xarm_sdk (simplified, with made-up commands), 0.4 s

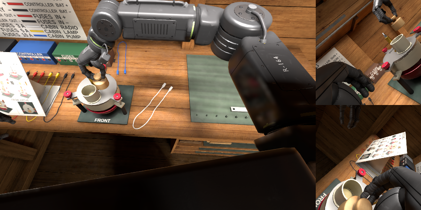R 467 150 1088, -3 -1 -100, 21 98 -2, 22, tips 13 21 104, 20 55 105, 6 55 105, -8 35 49, -18 34 44. L 341 442 1031, 37 -21 -91, -79 45 -42, 32, tips 13 -17 105, 20 -62 105, 5 -61 105, -8 -34 56, -18 -33 50. Base. Camera 119 -7 1445, 49 -8 -87, -15 -99 0
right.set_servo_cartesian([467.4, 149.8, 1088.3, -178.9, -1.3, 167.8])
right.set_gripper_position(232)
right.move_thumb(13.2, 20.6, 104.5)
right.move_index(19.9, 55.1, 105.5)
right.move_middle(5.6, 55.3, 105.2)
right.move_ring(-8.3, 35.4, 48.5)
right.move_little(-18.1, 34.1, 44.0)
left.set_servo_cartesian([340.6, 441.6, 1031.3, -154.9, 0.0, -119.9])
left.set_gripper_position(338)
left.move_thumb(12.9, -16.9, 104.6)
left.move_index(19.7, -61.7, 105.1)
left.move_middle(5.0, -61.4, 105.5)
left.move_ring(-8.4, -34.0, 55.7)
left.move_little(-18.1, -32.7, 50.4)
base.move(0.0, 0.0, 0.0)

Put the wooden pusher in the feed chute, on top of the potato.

right.set_servo_cartesian([465.1, 209.9, 1075.7, -179.4, -0.9, 169.4])
right.set_gripper_position(74)
right.move_thumb(13.8, 29.2, 102.7)
right.move_index(19.1, 51.0, 104.6)
right.move_middle(5.4, 51.3, 103.6)
right.move_ring(-8.4, 34.6, 49.2)
right.move_little(-17.8, 34.1, 44.0)
left.set_servo_cartesian([340.7, 441.5, 1031.4, -154.9, 0.0, -120.0])
left.set_gripper_position(336)
left.move_thumb(13.0, -16.6, 104.5)
left.move_index(20.0, -62.4, 104.9)
left.move_little(-17.9, -32.6, 50.5)
